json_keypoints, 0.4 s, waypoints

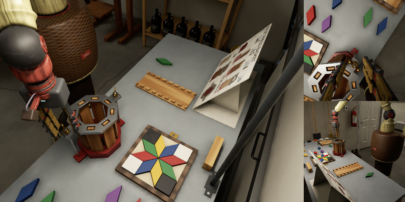R 519 -387 197, 0 1 -100, -84 -55 -1, 48. Base. Camera 908 -548 719, -33 57 -75, 84 53 3
{"arm": {"points": [518.3, -387.6, 316.9, 547.1, -368.0, 197.2, 490.0, -405.2, 196.7]}, "base": [0.0, 0.0, 0.000]}

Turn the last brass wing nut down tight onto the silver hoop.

{"arm": {"points": [517.4, -387.2, 316.4, 530.7, -376.0, 196.5, 505.2, -397.2, 196.3]}, "base": [-0.1, 0.1, 0.000]}
